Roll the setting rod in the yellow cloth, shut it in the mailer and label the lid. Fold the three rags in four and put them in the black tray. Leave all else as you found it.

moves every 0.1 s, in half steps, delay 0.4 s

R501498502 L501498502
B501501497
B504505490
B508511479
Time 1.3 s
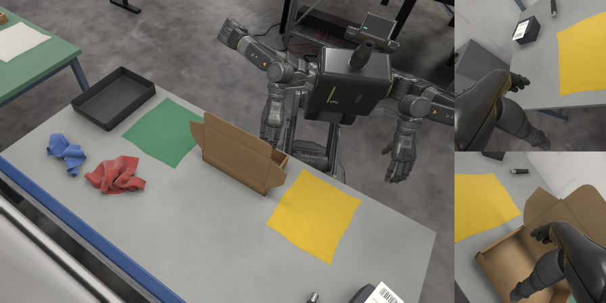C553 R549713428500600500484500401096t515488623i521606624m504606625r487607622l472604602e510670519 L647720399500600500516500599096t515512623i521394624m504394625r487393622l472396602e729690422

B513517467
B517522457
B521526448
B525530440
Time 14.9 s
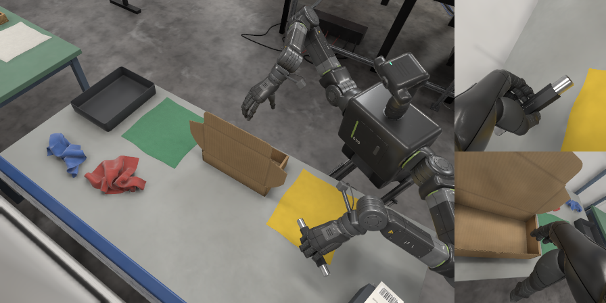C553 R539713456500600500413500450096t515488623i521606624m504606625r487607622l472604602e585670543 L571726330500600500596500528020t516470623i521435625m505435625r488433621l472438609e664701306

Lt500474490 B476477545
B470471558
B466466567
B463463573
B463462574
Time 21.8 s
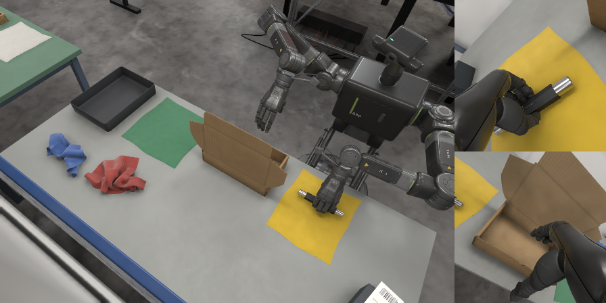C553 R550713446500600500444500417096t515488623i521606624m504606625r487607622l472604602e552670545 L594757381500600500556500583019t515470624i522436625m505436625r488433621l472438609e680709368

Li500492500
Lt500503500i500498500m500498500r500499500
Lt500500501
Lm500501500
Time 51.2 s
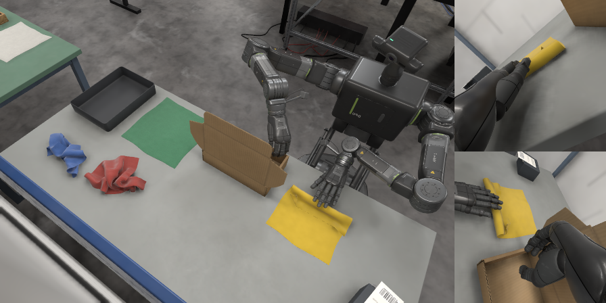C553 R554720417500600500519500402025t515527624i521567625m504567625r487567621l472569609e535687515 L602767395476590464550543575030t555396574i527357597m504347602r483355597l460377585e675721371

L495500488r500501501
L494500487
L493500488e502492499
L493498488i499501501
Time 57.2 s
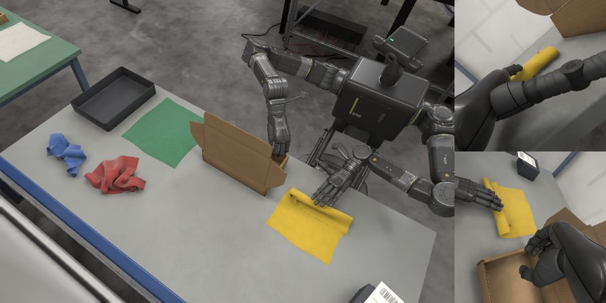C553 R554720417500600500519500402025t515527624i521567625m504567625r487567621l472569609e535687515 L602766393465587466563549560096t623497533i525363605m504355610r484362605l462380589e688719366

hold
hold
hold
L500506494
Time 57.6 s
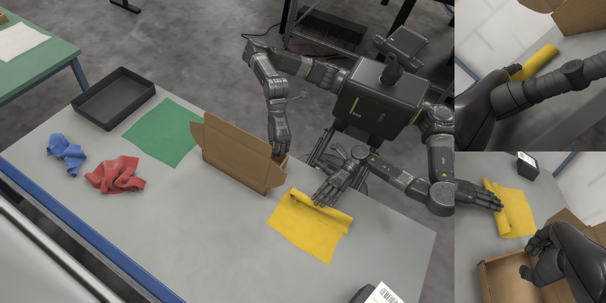C553 R554720417500600500519500402025t515527624i521567625m504567625r487567621l472569609e535687515 L602767393464587465562550561096t623497533i525361603m505353608r484361603l462380589e686720367

L498506491
L494506487
L491508484
L490508479
L490506479i500504504
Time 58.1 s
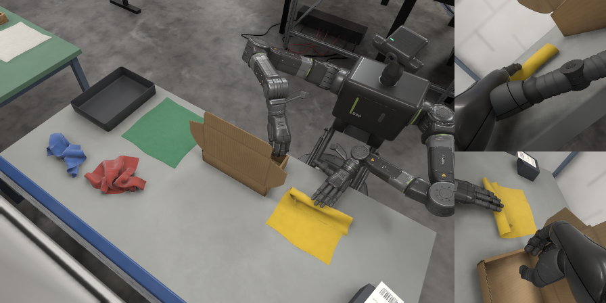C553 R554720417500600500519500402025t515527624i521567625m504567625r487567621l472569609e535687515 L602768393464586465562550560096t623497533i526361602m504352608r484360603l462380589e686721367

L492506481i499508507
L490506482i499511509e503490497
L490506482
L491506484i500507506
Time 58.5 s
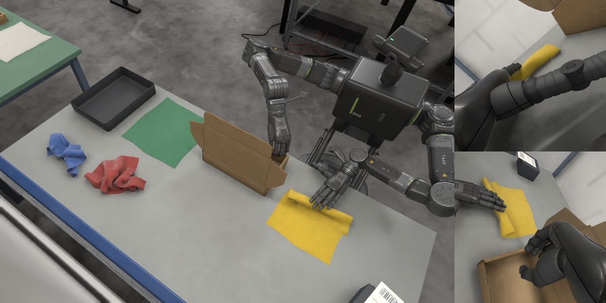C553 R554720417500600500519500402025t515527624i521567625m504567625r487567621l472569609e535687515 L600768390464586465562550560096t623497533i526360601m504353609r484361604l462380589e687721367

L493508482i501503503
L492510481i501501502
L490510482
L490508485i501503503
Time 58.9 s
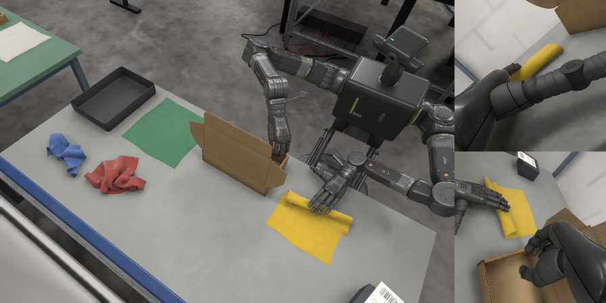C553 R554720417500600500519500402025t515527624i521567625m504567625r487567621l472569609e535687515 L597768386464586465562550561096t623497533i524363603m504355611r484362605l462380589e687719367

L490506485
L490508482
L489506481e497492500
L490504482
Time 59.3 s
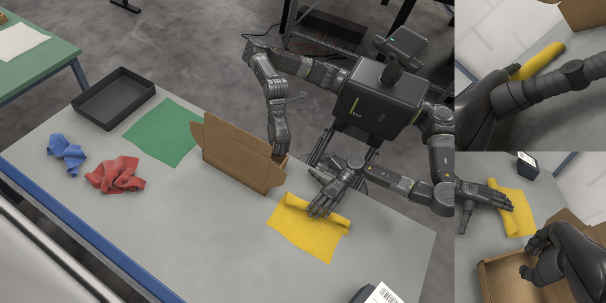C553 R554720417500600500519500402025t515527624i521567625m504567625r487567621l472569609e535687515 L595769382464587465562550561096t623497533i524359600m504356611r484362605l462379588e688719366

L493502485
L497502490
L498502494
hold
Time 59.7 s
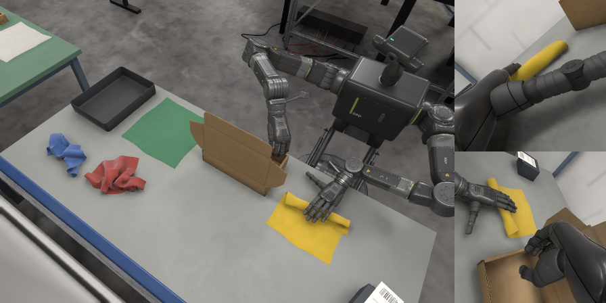C553 R554720417500600500519500402025t515527624i521567625m504567625r487567621l472569609e535687515 L592770379465587466562549561096t623497533i525362603m504356611r484362605l462380589e688719366

hold
hold
L499502496
L497502490
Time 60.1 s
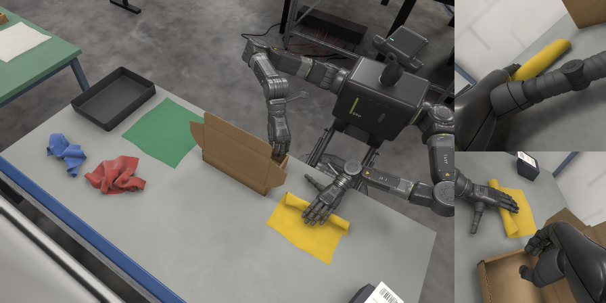C553 R554720417500600500519500402025t515527624i521567625m504567625r487567621l472569609e535687515 L591770377465587466562549561096t623497533i525363604m504356611r484362605l462379588e687718366

L493502485
L489502481
L488502479
L488500479
L488500479e496494501
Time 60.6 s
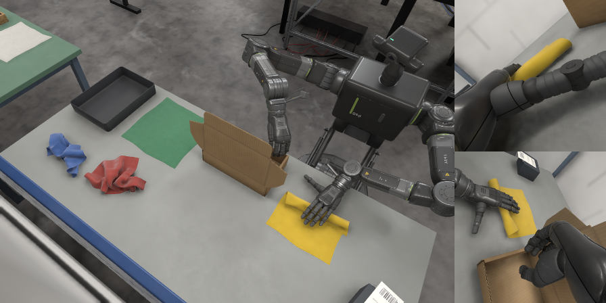C553 R554720417500600500519500402025t515527624i521567625m504567625r487567621l472569609e535687515 L590770376465587466562549561096t623497533i525363604m504356611r484362605l462379589e687719366

L489498481
L489498481
L488500479
L489500478
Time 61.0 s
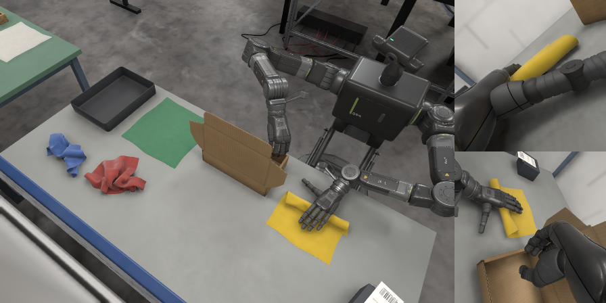C553 R554720417500600500519500402025t515527624i521567625m504567625r487567621l472569609e535687515 L587771372466588466563548561096t623497533i525364605m504356611r484362605l462380589e687719367

L489502478
L488502479
L486502478
L488502479e493494501
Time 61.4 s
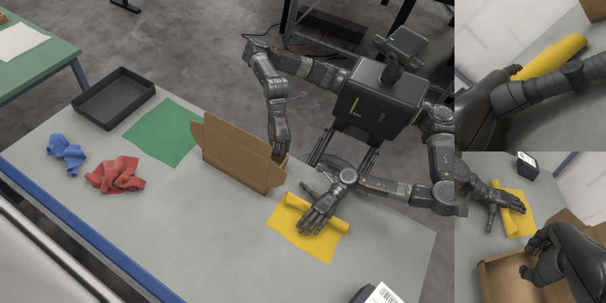C553 R554720417500600500519500402025t515527624i521567625m504567625r487567621l472569609e535687516 L585771368465587466563549561096t623497533i525364605m504356611r484362605l462380589e686718367

L489502478
L489502478
L488502479
L488502479
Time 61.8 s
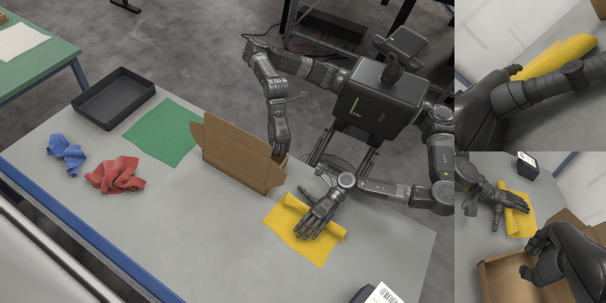C553 R554720417500600500519500402025t515527624i521567625m504567625r487567621l472569609e535687515 L582771363465587466563549561096t623497533i525364605m504356611r484362605l462380589e685718367

L488502479
L492502481
L494504487
hold
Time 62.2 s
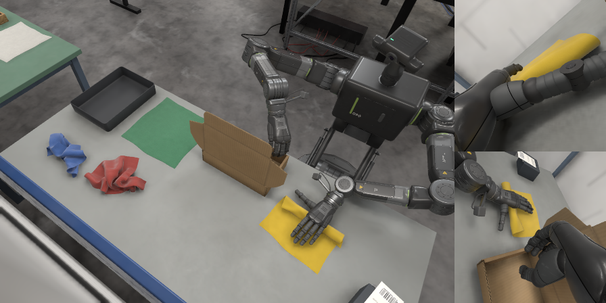C553 R554720417500600500519500402025t515527624i521567625m504567625r487567621l472569609e535687515 L579771359465587466563549561096t623497533i525364605m504356611r484362605l462380589e684717367

hold
hold
L504492502
L508480506e503482497
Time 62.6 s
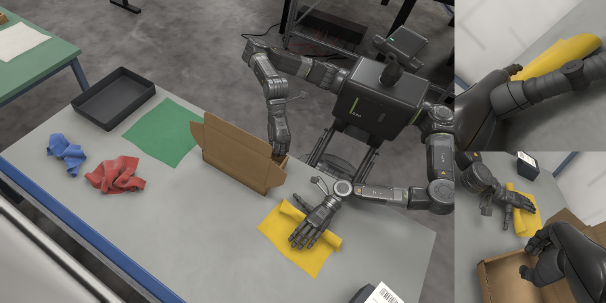C553 R554720417500600500519500402025t515527624i521567625m504567625r487567621l472569609e535687515 L576771355465587466563549561096t622497533i525364605m504356611r484362605l462380589e683718368

L513468515
L520464527
L527468538
L530476542
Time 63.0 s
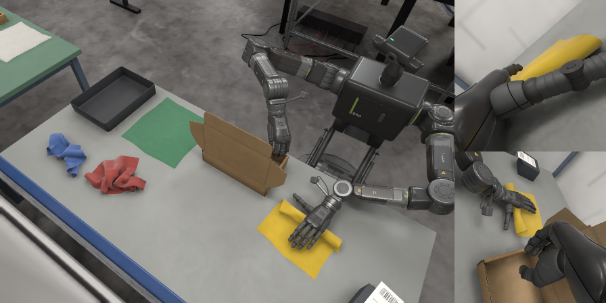C553 R554720417500600500519500402025t515527624i521567625m504567625r487567621l472569609e535687515 L576770355465587466563548561096t622497533i525364605m504356611r484362605l462380589e683718368

L530484542e510490497
L532492541e509492498
L532496544e509496498
L532498544e506500498
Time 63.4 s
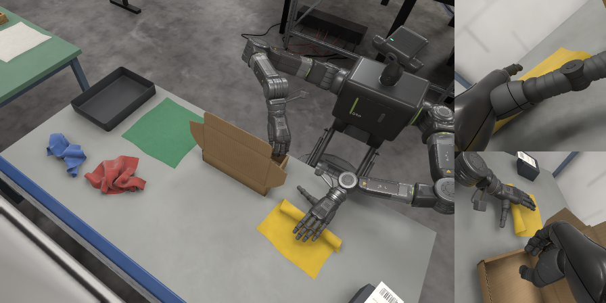C553 R554720417500600500519500402025t515527624i521567625m504567625r487567621l472569609e535687516 L580764361465587466563549561096t622497533i525364605m504356611r484362605l462380589e685713367

L528498537
L520498527
L512496514
hold
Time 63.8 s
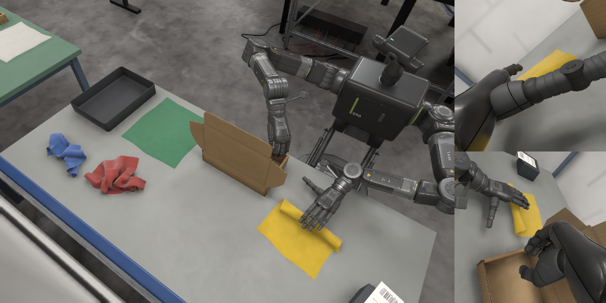C553 R554720417500600500519500402025t515527624i521567625m504567625r487567621l472569609e535687516 L586762370465587466562549561096t622497533i525364605m504356611r484362605l462380589e687712366

hold
hold
L501506502500502500500
L501512504500504500500
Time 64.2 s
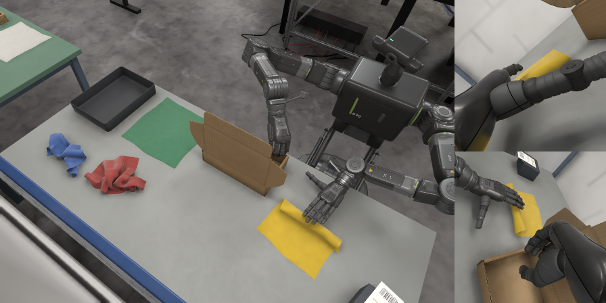C553 R554720417500600500519500402025t515527624i521567625m504567625r487567621l472569609e535687515 L590762375465587466563549561096t622497533i525364605m504356611r484362605l462380589e688713366

L501518504500508500500
L503520503500508500500
L503518500500506500500
L499514498
L497512497
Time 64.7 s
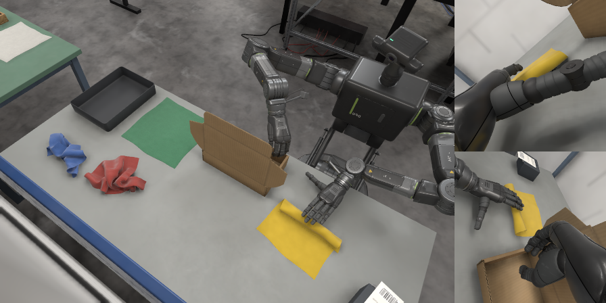C553 R554720417500600500519500402025t515527624i521567625m504567625r487567621l472569609e535687515 L590764375465587467564548560096t622497533i525364605m504356611r484362605l462380589e688713366

L496512495
L495510491e496498501
L490508488e491496502
L487508485
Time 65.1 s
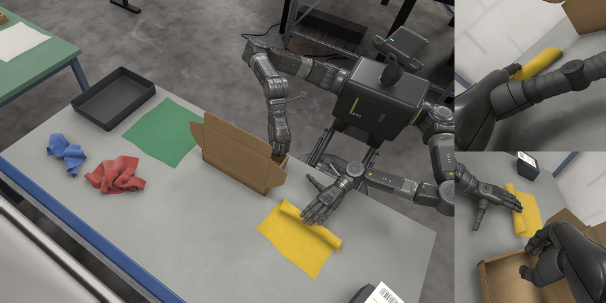C553 R554720417500600500519500402025t515527624i521567625m504567625r487567621l472569609e535687515 L589767375463587468566549557096t622497533i525361602m504355610r484362604l462380589e689716366

L486506480
L485506479
L483508480
L483508480
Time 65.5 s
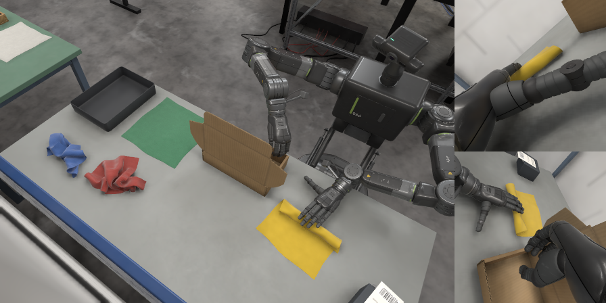C553 R554720417500600500519500402025t515527624i521567625m504567625r487567621l472569609e535687515 L587768373463587467566550557096t622497533i525361602m504355610r484362604l462379588e689716366

L485510482i500504504
L486510483i500506506e487498503
L487506485
L489506483i500506506
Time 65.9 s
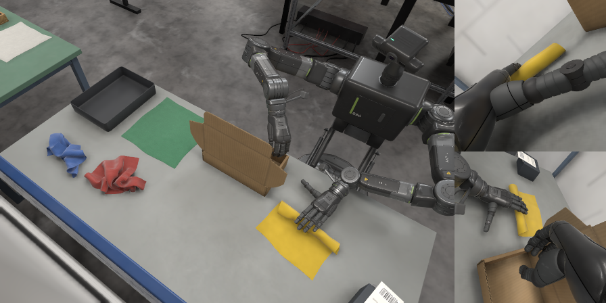C553 R554720417500600500519500402025t515527624i521567625m504567625r487567621l472569609e535687515 L583768369463587467566550557096t622497533i525361602m504356611r484362605l462378586e687716366

L489510483
L487512482i500502502
L486512483i500501501
L487512482i500501500
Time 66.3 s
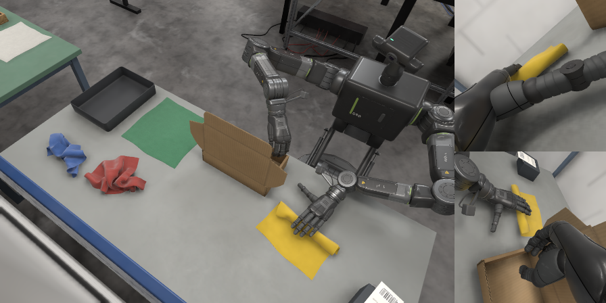C553 R554720417500600500519500402025t515527624i521567625m504567625r487567621l472569609e535687515 L580769365463587467566550557096t622497533i525363604m504356611r484362605l462379588e685716367

L489512483
L491510486i500501501
L494512490i500499500
hold
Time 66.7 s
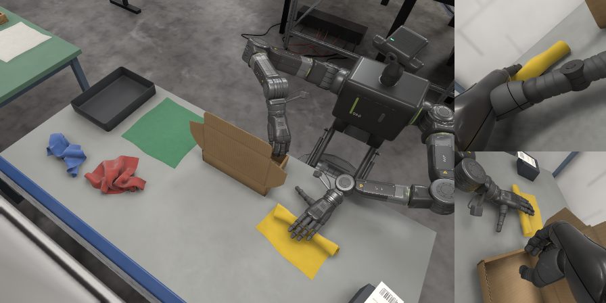C553 R554720417500600500519500402025t515527624i521567625m504567625r487567621l472569609e535687515 L577769361462587467565550557096t622497533i526361603m504356611r484362605l462380589e684717367

Li500501501
L501506502i500503502
hold
Li500502502
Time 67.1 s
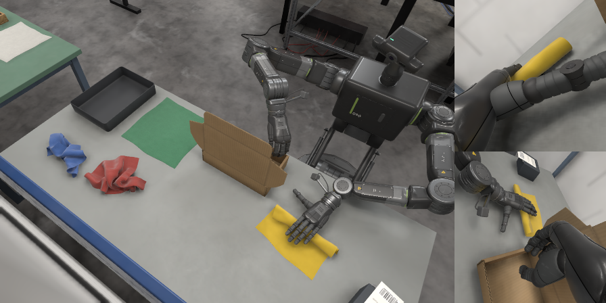C553 R554720417500600500519500402025t515527624i521567625m504567625r487567621l472569609e535687515 L575770359463587467566549557096t622497533i526361603m504356611r484362605l462379588e682717368

hold
L501504502
L503494503503502500500e500488500
L505484506503504500500
L511468509502506499500
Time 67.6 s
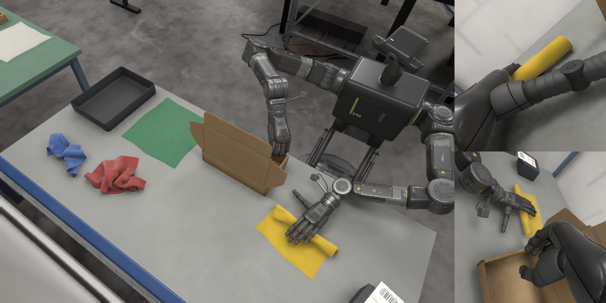C553 R554720417500600500519500402025t515527624i521567625m504567625r487567621l472569609e535687515 L575770359464587467566549557096t622497533i525364605m504356611r484362605l462379588e682717368

L518458516
L529462522
L535478526
L532492525e519494495
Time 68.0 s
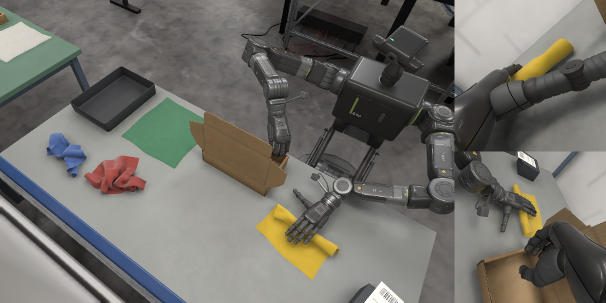C553 R554720417500600500519500402025t515527624i521567625m504567625r487567621l472569609e535687515 L575769359463587468567549557096t622497533i526363605m504356611r484362605l462380589e682715368

L525500521e510496497
L516502513
hold
hold
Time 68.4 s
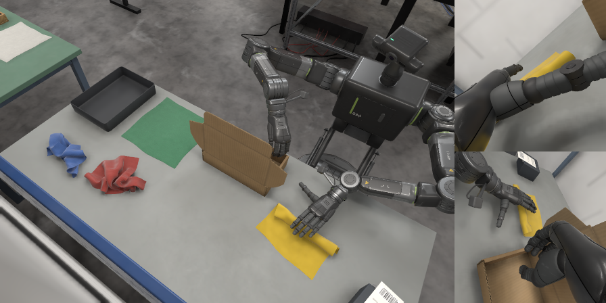C553 R554720417500600500519500402025t515527624i521567625m504567625r487567621l472569609e535687516 L580763363463588469568548555096t622498533i525364605m504356611r484362605l462380589e687711366

hold
L507502505
L512506511
L516510516
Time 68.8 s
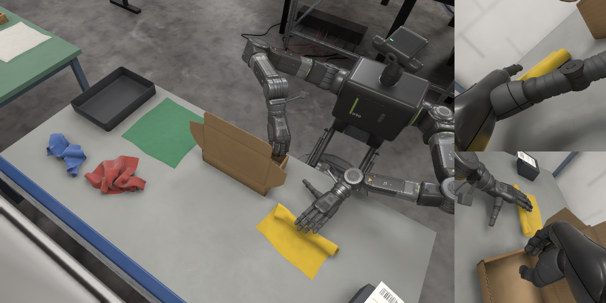C553 R554720417500600500519500402025t515527624i521567625m504567625r487567621l472569609e535687515 L583763366463588469568548556096t622498533i525364605m504356611r484362605l462380589e689711366

L516512516
L509514511
L504514505
L500512500
L500512497
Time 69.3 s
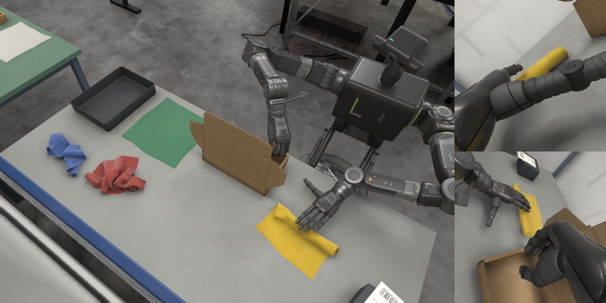C553 R554720417500600500519500402025t515527624i521567625m504567625r487567621l472569609e535687515 L584764368463588469568548556096t622498533i525364605m504356611r484362605l462380589e689712366

L498512494
L495512491
L491510489502502499500e493498501
L490510488e491496502
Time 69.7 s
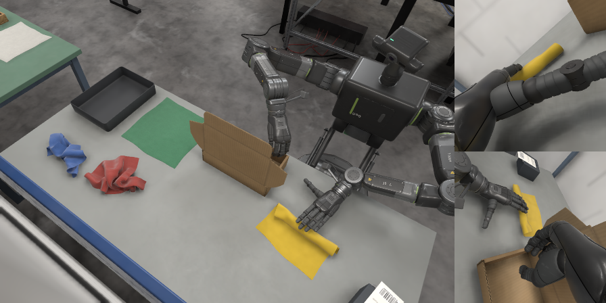C553 R554720417500600500519500402025t515527624i521567625m504567625r487567621l472569609e535687515 L585767369463587469568549555096t622498532i526362603m504355610r484362604l462380589e690714366

L487510485503500497500
L487510482
L486510480
L485510482
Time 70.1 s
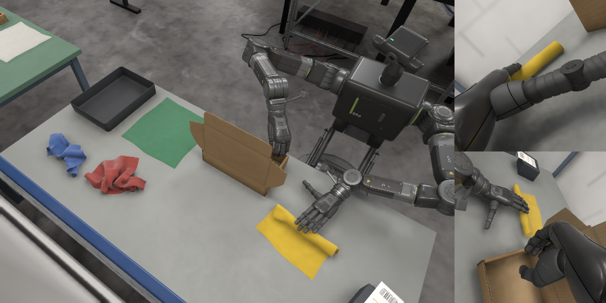C553 R554720417500600500519500402025t515527624i521567625m504567625r487567621l472569609e535687515 L584768367462587468567550555096t622498532i526360602m504354609r483361603l462380589e689715366

L485510482
L486508483
L487508485
L486508483e485496504
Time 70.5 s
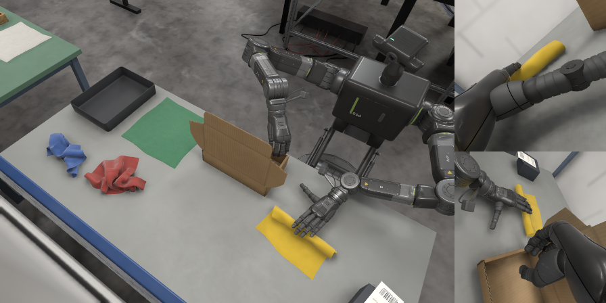C553 R554720417500600500519500402025t515527624i521567625m504567625r487567621l472569609e535687515 L581768364461587468567550555096t622498532i526359600m504356611r484362604l462378587e687715366

L486510483
L486510483
L486510483
L486510483
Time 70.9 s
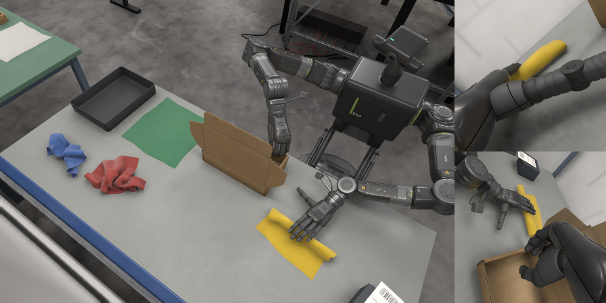C553 R554720417500600500519500402025t515527624i521567625m504567625r487567621l472569609e535687515 L577769360462587468567550555096t622498532i526360601m504356611r484362605l462379587e685716367

L487510485
L487508485
L487510482
L487512482
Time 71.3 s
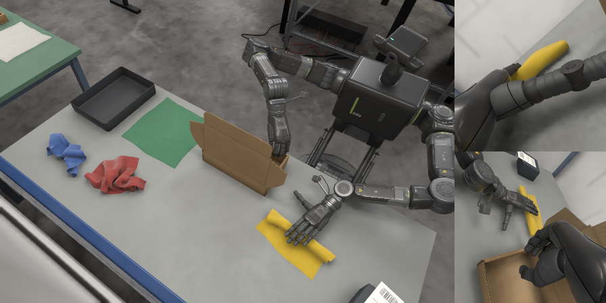C553 R554720417500600500519500402025t515527624i521567625m504567625r487567621l472569609e535687515 L574769357462587468567550555096t622498532i526361602m504356611r484362605l462378587e683715368

L487512485e485500504
L488512486e484500506
L491510489
L494506492
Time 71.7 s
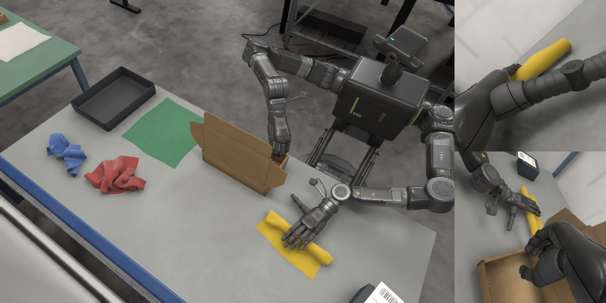C553 R554720417500600500519500402025t515527624i521567625m504567625r487567621l472569609e535687515 L570769353462587468568550554096t622498532i526362603m504356611r484362605l462378587e680716368

hold
L502506499
hold
hold
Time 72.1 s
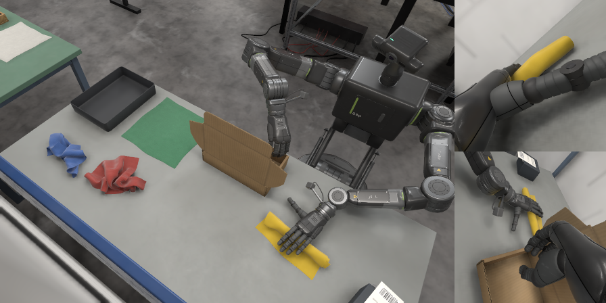C553 R554720417500600500519500402025t515527624i521567625m504567625r487567621l472569609e535687515 L567770350463587469568549555096t622498532i526362604m504356611r484362605l462378587e678715369

L504496502
L507486505
L511472509
L516464516
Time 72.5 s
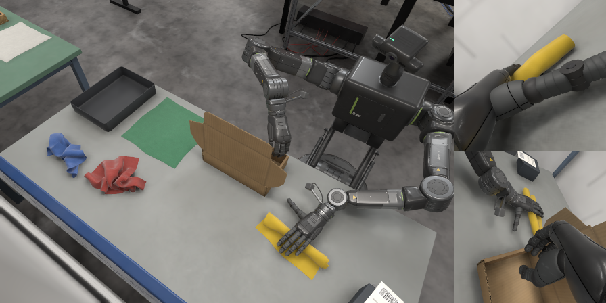C553 R554720417500600500519500402025t515527624i521567625m504567625r487567621l472569609e535687515 L567770349463587469568549555096t622498532i526363604m504356611r484362605l462379587e677716369

L524464522e518474493
L530472527e522478492
L533486530e522488492
L533494530e522496492
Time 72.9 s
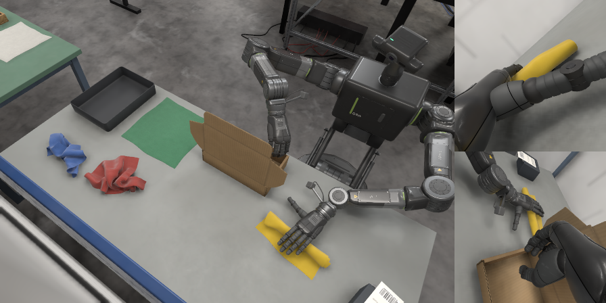C553 R554720417500600500519500402025t515527624i521567625m504567625r487567621l472569609e535687515 L568768350463588469568548555096t622498532i526363605m504356611r484362605l462380589e678714369

L529500525e516500494
L521500519
L513500512
hold
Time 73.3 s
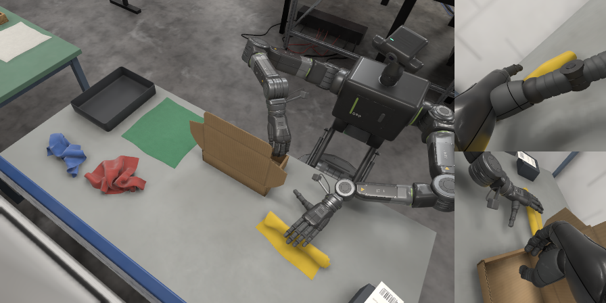C553 R554720417500600500519500402025t515527624i521567625m504567625r487567621l472569609e535687516 L573762355462587469568549555096t622498532i526363605m504356611r484362605l462380589e683710367

hold
hold
hold
L503504503
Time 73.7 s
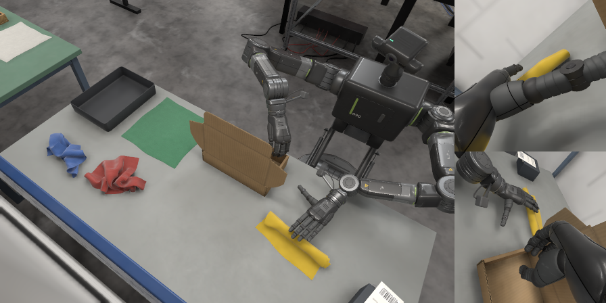C553 R554720417500600500519500402025t515527624i521567625m504567625r487567621l472569609e535688515 L577763359463587469568549555096t622498532i526363605m504356611r484362605l462380589e686710366

L505510506
L505516506
L505516503
L503514500
L500512497
